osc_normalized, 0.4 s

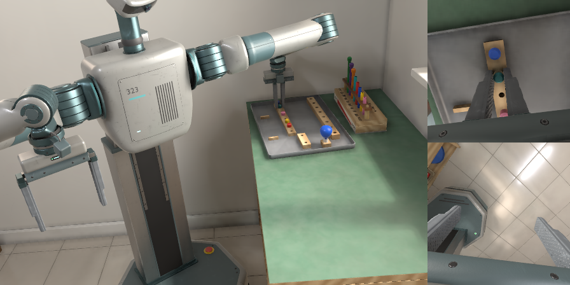R 413 -343 288, 0 0 -100, 0 -100 0, 128. L -145 700 33, 0 0 -100, 47 88 0, 18. Base. Camera 1252 -414 833, -78 42 -48, 52 84 -12

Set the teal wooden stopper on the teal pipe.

[0.000, 0.000, 0.000, 0.000, 0.000, 0.000, -1.00, 0.043, 0.038, 0.213, 0.000, 0.000, 0.000, 1.00, 0.000, 0.000, 0.000]
